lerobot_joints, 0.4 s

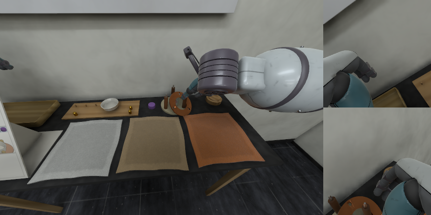R joints 123 55 -80 139 49 -106 149, 659 -177 128, 47 32 -83, 48 -88 -6, 56, tips 21 20 153, 30 96 155, 5 96 155. L joints 79 68 0 106 71 -101 15, 658 557 259, 0 0 -100, -100 0 0, 119, tips 21 13 152, 30 -130 154, 6 -130 154. Torso joints 280. Base. Head -5 42. Camera 261 -7 415, 74 -6 -67, -9 -100 0
{"right_j1.pos": 123.2, "right_j2.pos": 55.5, "right_j3.pos": -80.3, "right_j4.pos": 138.9, "right_j5.pos": 48.8, "right_j6.pos": -105.8, "right_j7.pos": 148.6, "right_grip.pos": 47, "right_thumb_x.pos": 21.2, "right_thumb_y.pos": 19.8, "right_thumb_z.pos": 153.3, "right_index_x.pos": 29.9, "right_index_y.pos": 95.9, "right_index_z.pos": 154.6, "right_middle_x.pos": 5.3, "right_middle_y.pos": 96.0, "right_middle_z.pos": 154.7, "left_j1.pos": 79.2, "left_j2.pos": 68.4, "left_j3.pos": -0.1, "left_j4.pos": 105.5, "left_j5.pos": 70.7, "left_j6.pos": -101.4, "left_j7.pos": 14.7, "left_grip.pos": 100, "left_thumb_x.pos": 21.4, "left_thumb_y.pos": 13.5, "left_thumb_z.pos": 151.9, "left_index_x.pos": 29.9, "left_index_y.pos": -129.6, "left_index_z.pos": 153.6, "left_middle_x.pos": 5.8, "left_middle_y.pos": -130.1, "left_middle_z.pos": 154.5, "t1.pos": 279.6, "forward.pos": 0.0, "left.pos": 0.0, "turn_left.pos": 0.0, "pan.pos": -5.0, "tilt.pos": 42.0}

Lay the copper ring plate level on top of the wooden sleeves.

{"right_j1.pos": 121.3, "right_j2.pos": 53.9, "right_j3.pos": -81.1, "right_j4.pos": 138.2, "right_j5.pos": 46.7, "right_j6.pos": -106.8, "right_j7.pos": 151.4, "right_grip.pos": 53, "right_thumb_x.pos": 21.4, "right_thumb_y.pos": 16.1, "right_thumb_z.pos": 153.6, "right_index_x.pos": 29.9, "right_index_y.pos": 99.7, "right_index_z.pos": 154.7, "right_middle_x.pos": 5.8, "right_middle_y.pos": 100.8, "right_middle_z.pos": 154.7, "left_j1.pos": 79.2, "left_j2.pos": 68.4, "left_j3.pos": -0.1, "left_j4.pos": 105.5, "left_j5.pos": 70.7, "left_j6.pos": -101.4, "left_j7.pos": 14.7, "left_grip.pos": 100, "left_thumb_x.pos": 21.4, "left_thumb_y.pos": 13.5, "left_thumb_z.pos": 151.9, "left_index_x.pos": 29.9, "left_index_y.pos": -129.6, "left_index_z.pos": 153.6, "left_middle_x.pos": 5.8, "left_middle_y.pos": -130.1, "left_middle_z.pos": 154.5, "t1.pos": 279.6, "forward.pos": 0.0, "left.pos": 0.0, "turn_left.pos": 0.0, "pan.pos": -5.0, "tilt.pos": 42.0}
